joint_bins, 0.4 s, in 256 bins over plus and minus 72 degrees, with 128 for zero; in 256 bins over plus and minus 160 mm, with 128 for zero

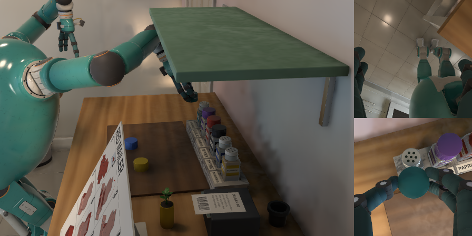R joints 132 111 -94 121 -102 88 -12, 470 -472 155, 39 -36 -85, -68 -74 0, 34, tips 0 -26 145, 12 24 146, -12 26 146. L joints 107 74 -34 130 -55 114 1, 321 197 195, 0 1 -100, 0 -100 -1, 126, tips 0 75 145, 12 -74 147, -12 -74 147. Torso joints 403. Base. Camera -344 -1462 617, 56 73 -40, 80 -61 0

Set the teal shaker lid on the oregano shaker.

124 123 127 112 127 121 118 39 128 128 128 128 128 128 128 128 128 128 128 128 128 128 128 128 255 128 128 128 128 128 128 128 128 128 128 128 128 128
